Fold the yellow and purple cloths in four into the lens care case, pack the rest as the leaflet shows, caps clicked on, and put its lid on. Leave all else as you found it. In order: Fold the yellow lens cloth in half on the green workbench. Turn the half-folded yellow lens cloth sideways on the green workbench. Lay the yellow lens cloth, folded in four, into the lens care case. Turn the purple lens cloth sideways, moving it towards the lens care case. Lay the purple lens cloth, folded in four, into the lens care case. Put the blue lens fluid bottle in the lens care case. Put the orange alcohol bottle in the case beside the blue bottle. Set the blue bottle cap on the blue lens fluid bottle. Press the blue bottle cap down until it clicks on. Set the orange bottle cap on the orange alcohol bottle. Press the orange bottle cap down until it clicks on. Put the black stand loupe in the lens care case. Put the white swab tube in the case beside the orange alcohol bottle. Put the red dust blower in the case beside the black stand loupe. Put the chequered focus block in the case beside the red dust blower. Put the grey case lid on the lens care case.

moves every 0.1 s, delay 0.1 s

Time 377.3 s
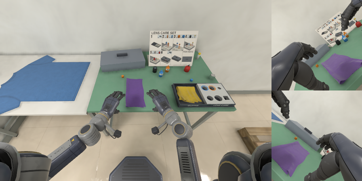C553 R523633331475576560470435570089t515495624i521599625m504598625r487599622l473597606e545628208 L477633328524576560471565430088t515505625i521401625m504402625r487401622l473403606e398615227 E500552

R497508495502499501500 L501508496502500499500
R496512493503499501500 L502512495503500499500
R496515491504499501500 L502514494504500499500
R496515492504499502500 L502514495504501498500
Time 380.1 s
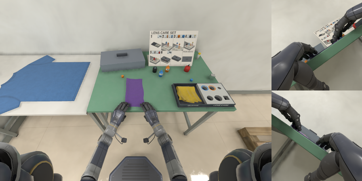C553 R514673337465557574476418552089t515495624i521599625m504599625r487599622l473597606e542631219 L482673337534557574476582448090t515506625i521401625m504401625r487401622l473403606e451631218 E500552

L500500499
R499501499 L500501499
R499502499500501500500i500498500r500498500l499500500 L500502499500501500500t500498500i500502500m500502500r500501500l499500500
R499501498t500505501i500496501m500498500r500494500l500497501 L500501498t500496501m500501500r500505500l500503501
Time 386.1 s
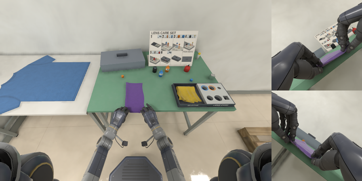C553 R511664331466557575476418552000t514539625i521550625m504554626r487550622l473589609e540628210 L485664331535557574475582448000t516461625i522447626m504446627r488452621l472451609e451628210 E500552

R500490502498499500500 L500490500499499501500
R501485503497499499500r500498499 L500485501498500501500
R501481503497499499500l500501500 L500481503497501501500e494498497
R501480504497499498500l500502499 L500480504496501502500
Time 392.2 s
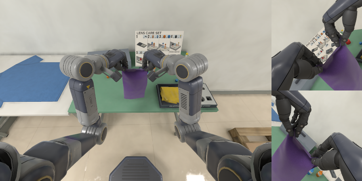C553 R511583347477589539456454577000t513540625i521551626m504552625r488546621l472588609e553620284 L485583347523589539456545422000t516459625i523447627m504449626r488452621l472451609e451621283 E500552

B502436500
B502436500
B502437500
B502440500
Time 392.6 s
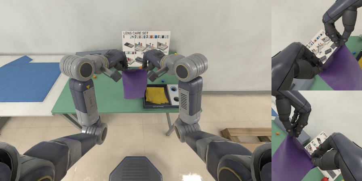C553 R510583347476589539456454577000t513540625i521551626m504552625r488546621l472588609e555620284 L485583347523589539456545422000t516459625i523447627m504449626r488452621l472451609e453621283 E500552

B502444500
B502450500
B502457500
B501464500
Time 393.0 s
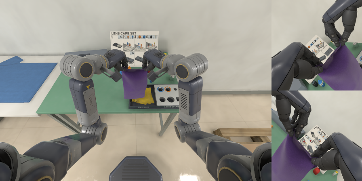C553 R510583347476589539456454577000t513540625i521551626m504552625r488546621l472588609e552620284 L485583347522589539456545422000t516459625i523447627m504449626r488452621l472451609e450621283 E500552

B501472500
B501481500
B500490500
hold
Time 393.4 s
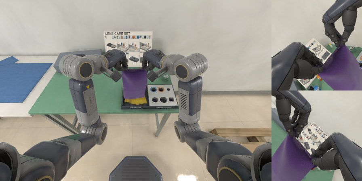C553 R510583347476589539456454577000t513540625i521551626m504552625r488546621l472588609e554620285 L485583347522589539456545422000t516459625i523447627m504449626r488452621l472451609e452621283 E500552

hold
hold
hold
hold
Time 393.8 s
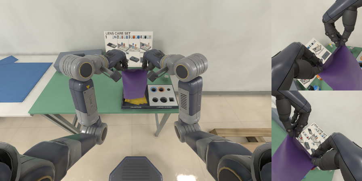C553 R511583347477589539456454577000t513540625i521551626m504552625r488546621l472588609e556620285 L485583347523589539456545422000t516459625i523447627m504449626r488452621l472451609e454621283 E500552

R502500499500500500500 L502499499500500500500
hold
R500500497 L500500497500501500500
R503501494 L502501494501503501500
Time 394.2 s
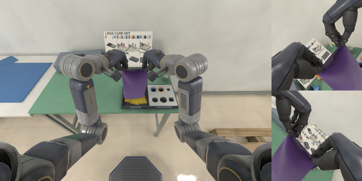C553 R510583347476589539457454578000t513540625i521551626m504552625r488546621l472588609e556620284 L485583347523589539457545422000t516459625i523447627m504449626r488452621l472451609e454621283 E500552

R505502491 L506503492501506501500
R507504490 L508504491501508501500
R506508493500499499500 L506507494501508500500
R502511498 L503510499500506500500
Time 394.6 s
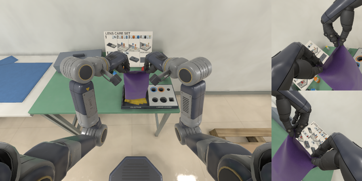C553 R513585344477589539456454578000t513540625i521551626m504552625r488546621l472589609e556622281 L488585344526589538449546427000t516459625i523447627m504449626r488452621l472451609e453623280 E500552

R500513503 L501513503
R500514506 L500514506
R500514508 L500513508
R499513508500500499500 L500513508500501501500
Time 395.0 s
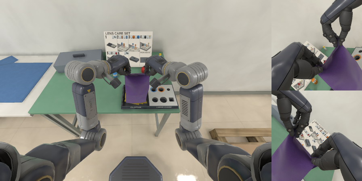C553 R513590346477589539456455578000t513540625i521551626m504552625r488546621l472589609e557624278 L489590346527589537448545427000t516459625i523447627m504449626r488452621l472451609e453625277 E500552

R499512509 L500512509
R500511510499499499500 L500511510
R500512510 L500511510499500501500
R500512510 L500512510
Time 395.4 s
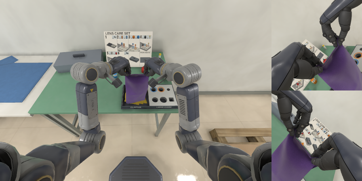C553 R513595351478590538456456578000t513540625i521551626m504552625r488546621l472589609e557626275 L488595351526590536447544427000t516459625i523447627m504449626r488452621l472451609e452626275 E500552

R500512509 L500511509
R500511509500500499500 L500511509500501500500
R500511510 L500511510
R499512510499499499500 L500511510
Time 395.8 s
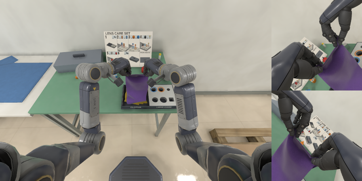C553 R513600355479590538456457578000t513540625i521551626m504552625r488546621l472589609e557627274 L489600355525590535447543427000t516459625i523447627m504449626r488452621l472451609e452626274 E500552

R499512510 L500511510500500501500
R500511510 L500512510
R500511510500500500500 L500511509500501500500
R500512509 L500511509500501500500
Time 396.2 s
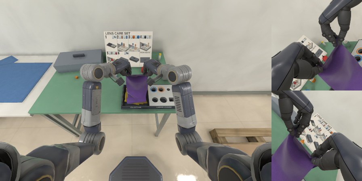C553 R513605360479591537455458579000t513540625i521551626m504552625r488546621l472589609e557627273 L489605360524591534447542426000t516459625i523447627m504449626r488452621l472451609e451627274 E500552

R500512509 L500511510
R500512510499499499500 L500511510500500501500
R500512510 L500511510
R499511510 L500511510499501500500
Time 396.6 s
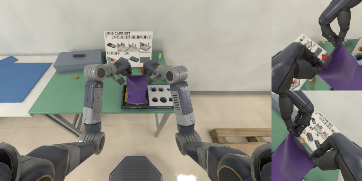C553 R513610365479591535455459579000t513540625i521551626m504552625r488546621l472589609e557627274 L489610365524591534447541426000t516459625i523447627m504449626r488452621l472451609e451627274 E500552

R499511509 L500511510
R500511509500500500500 L500511510
R500512509 L500511509500500501500
R499512510499499499500 L499511509
